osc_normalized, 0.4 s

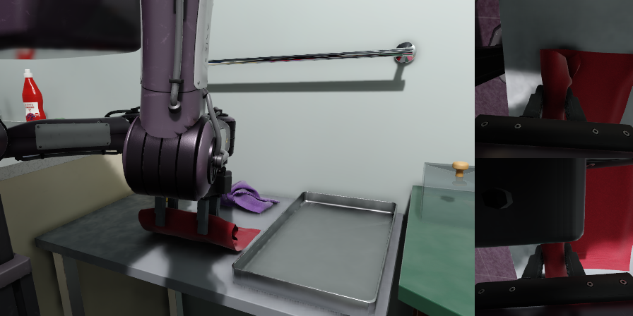R 336 -51 777, -21 0 -98, 98 -2 -21, 30. L 337 61 776, -20 1 -98, 98 -3 -20, 30. Base. Camera -257 -432 1104, 86 44 -25, 44 -90 -4

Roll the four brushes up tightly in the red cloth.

[0.002, 0.003, 0.001, 0.000, 0.008, -0.001, -0.16, 0.000, 0.000, 0.000, 0.000, 0.000, 0.000, 0.52, 0.000, 0.000, 0.000]
